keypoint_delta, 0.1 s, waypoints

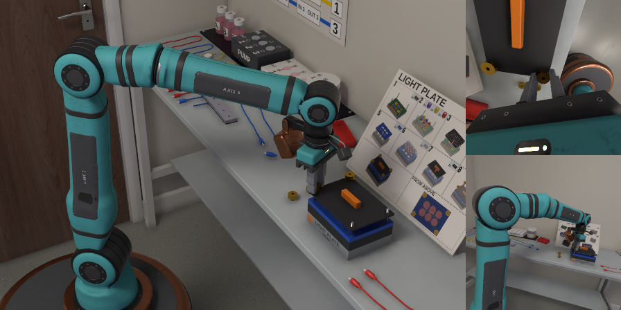R 181 995 1343, 0 100 0, -63 1 -78, 24. Base. Camera 1110, -1 56 83, 100 2 0

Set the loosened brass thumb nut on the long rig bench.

R501500500479500484517500515 B500499500
